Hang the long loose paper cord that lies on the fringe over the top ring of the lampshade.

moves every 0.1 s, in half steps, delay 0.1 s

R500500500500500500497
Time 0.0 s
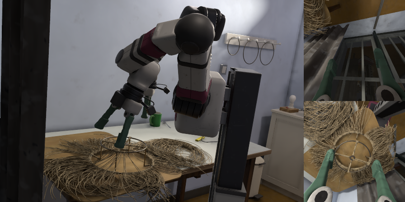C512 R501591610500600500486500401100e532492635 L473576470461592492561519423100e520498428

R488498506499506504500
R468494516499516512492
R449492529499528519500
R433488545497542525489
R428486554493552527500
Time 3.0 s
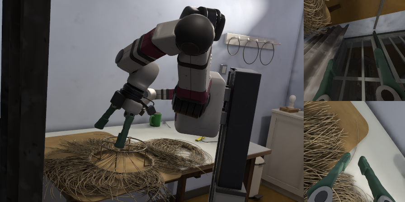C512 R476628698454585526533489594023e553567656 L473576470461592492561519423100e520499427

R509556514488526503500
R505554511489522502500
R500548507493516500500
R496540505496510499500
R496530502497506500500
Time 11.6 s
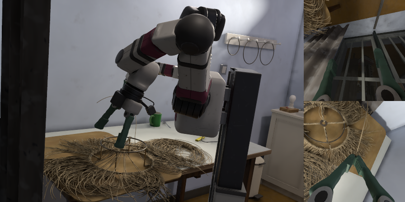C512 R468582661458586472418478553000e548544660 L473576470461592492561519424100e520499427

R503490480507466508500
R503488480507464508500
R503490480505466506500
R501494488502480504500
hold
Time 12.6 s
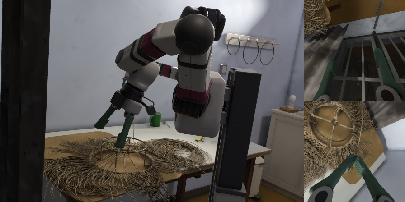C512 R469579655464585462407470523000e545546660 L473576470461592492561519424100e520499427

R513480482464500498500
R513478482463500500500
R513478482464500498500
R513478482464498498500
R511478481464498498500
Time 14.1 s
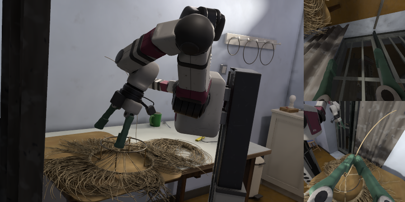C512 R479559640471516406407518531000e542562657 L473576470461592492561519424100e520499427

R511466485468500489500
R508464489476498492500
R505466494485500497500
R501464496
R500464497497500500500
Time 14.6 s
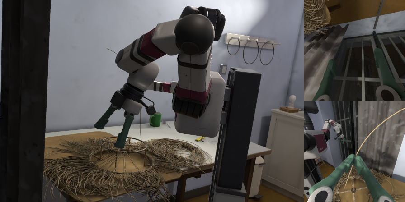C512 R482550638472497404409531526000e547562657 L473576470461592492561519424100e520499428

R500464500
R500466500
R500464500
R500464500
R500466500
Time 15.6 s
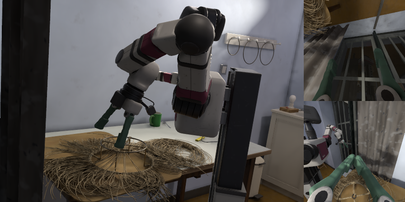C512 R481534637472497404408531526000e547551659 L473576470461592492561519424100e520499427

hold
hold
hold
hold
hold
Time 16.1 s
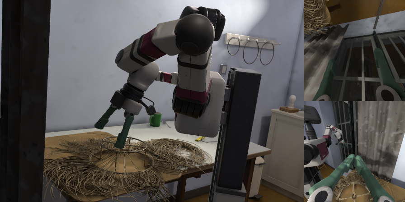C512 R481534637472497404408531526000e547552659 L473576470461592492561519424100e520499427

hold
hold
hold
hold
hold
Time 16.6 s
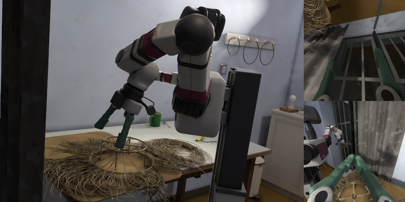C512 R481534637472497404408531526000e547552659 L473576470461592492561519424100e520499427

hold
hold
hold
hold
hold
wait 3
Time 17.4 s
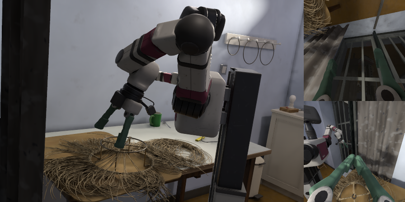C512 R481534637472497404408531526000e547552659 L473576470461592492561519424100e520499427

hold
hold
hold
hold
hold
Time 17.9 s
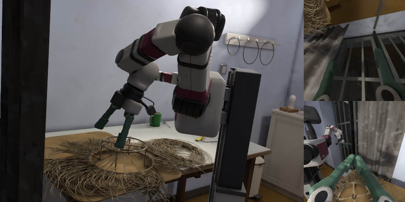C512 R481534637472497404408531526000e547552659 L473576470461592492561519424100e520499427

R499526514498510489518
R499554532495520476500
R500572544492528470500
R501582550492532467500
R501588553493534462500
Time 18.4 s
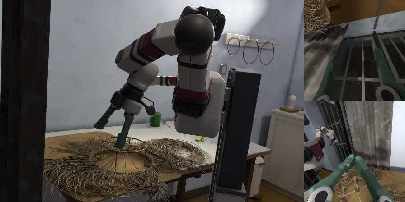C512 R481547645456499410421548538001e553551659 L473576470461592492561519423100e520499427

R500588554493534462500
R498590553493534462500
R499590556494536461500
R503590554494536461500
R506588549493534462500
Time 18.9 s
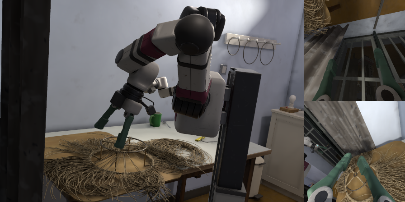C512 R481572660431514429459574553018e562556657 L473576470461592492561519424100e520499427

R513588544493534462500
R519586539493534462500
R523584537491536461500
R524584535491536461500
R525584533494534461500
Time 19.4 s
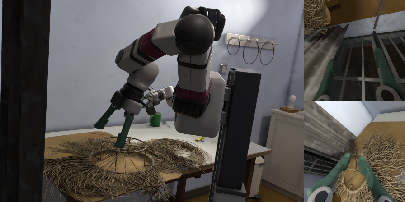C512 R486596671420536452507585552018e568561654 L473576470461592492561519423100e520499427

R525584533494534461500
R525584533493534462500
R524584535493536462500
R521584533494536461500
R516584526493534462500
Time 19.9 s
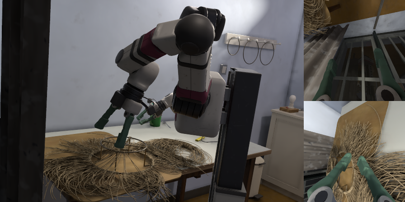C512 R493620681425561474552578535018e571566652 L473576470461592492561519423100e520499427

R503578517493530465500
R491570509494526471500
R486554505497520478500
R487538501497514483500
R494520498
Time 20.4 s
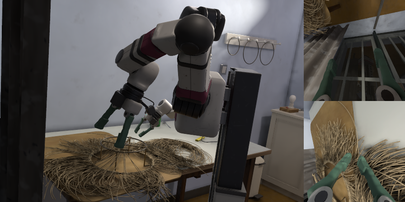C512 R492639684439578487577562515018e564575650 L473576470461592492561519424100e520499427

hold
hold
R500498500
hold
hold
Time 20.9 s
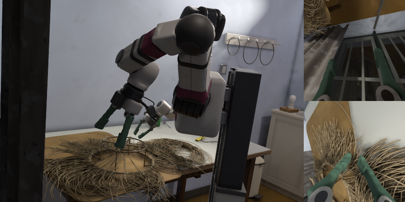C512 R492641684441580487578560514018e563577650 L473576470461592492561519423100e520499428

hold
hold
hold
R500500500
hold
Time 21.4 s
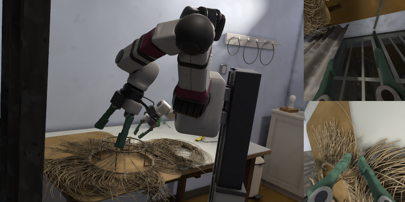C512 R491640684441580487578560514018e563577650 L473576470461592492561519423100e520499428

hold
hold
hold
hold
hold
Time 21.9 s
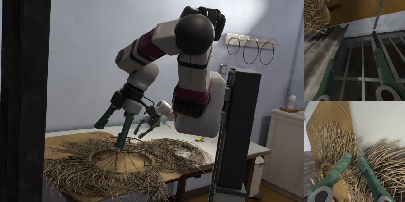C512 R491641684441580487578560514018e563577650 L473576470461592492561519423100e520499427

hold
R493510500
R484520498
R481524499501500498500
R483522500
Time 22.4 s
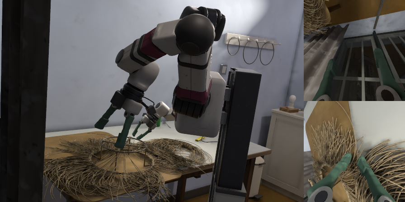C512 R489643684441580487578561514018e560579649 L473576470461592492561519424100e520499427

R487518498
R490514497
R494510498
hold
hold
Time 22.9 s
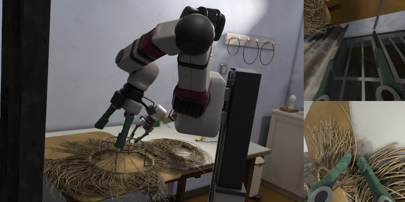C512 R486648683441580488579560514018e555583648 L473576470461592492561519424100e520499427

R502498501498500499482
hold
R500500500
hold
hold
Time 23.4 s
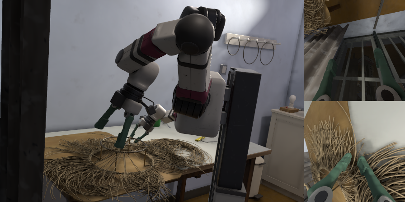C512 R486647683442580487579560514018e555583648 L473576470461592492561519424100e520499427

hold
hold
hold
hold
hold
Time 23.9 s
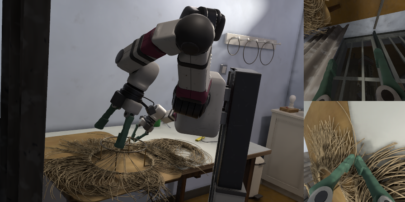C512 R486647683442580487579560514001e555583648 L473576470461592492561519423100e520499427

hold
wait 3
R500498500
R500492497
R496484495
R495476494
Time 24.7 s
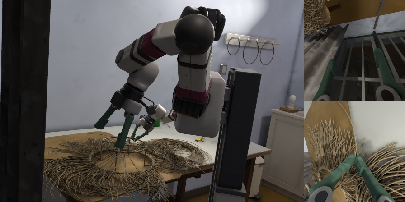C512 R486647683442580487579560514000e555582648 L473576470461592492561519424100e520499427

R494470491
R494470491
R495474494
R498486496
hold
